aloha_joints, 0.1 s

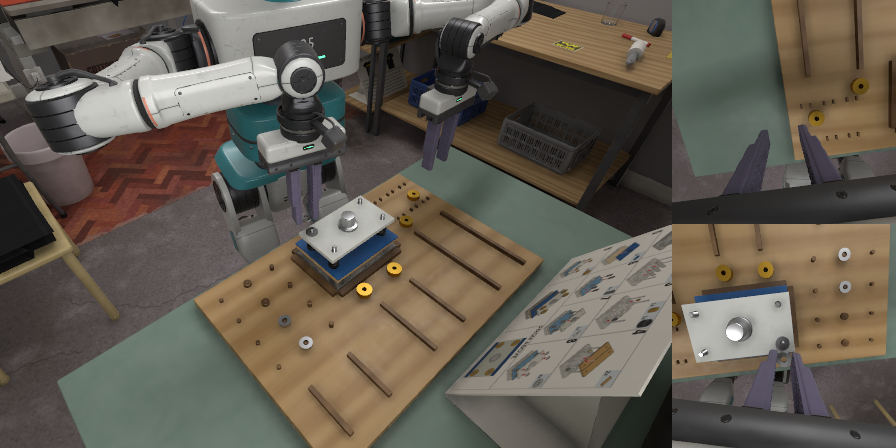R joints 100 38 -85 110 -79 98 -103, 406 -138 134, 0 -1 -100, -5 -100 1, 20. L joints 105 56 -95 125 -79 91 -99, 359 212 103, 0 0 -100, 20 -98 0, 42. Torso joints 332. Base. Camera 890 -369 619, -62 38 -69, 51 86 1
[1.829, 0.970, -1.662, 2.189, -1.383, 1.587, -1.721, 0.33, 1.740, 0.659, -1.488, 1.928, -1.382, 1.704, -1.801, 0.16, 0.332, 0.000, 0.000, 0.000]

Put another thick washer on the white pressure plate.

[1.828, 0.971, -1.662, 2.190, -1.384, 1.585, -1.722, 0.33, 1.753, 0.508, -1.503, 1.875, -1.375, 1.671, -1.706, 0.13, 0.332, 0.000, 0.000, 0.000]
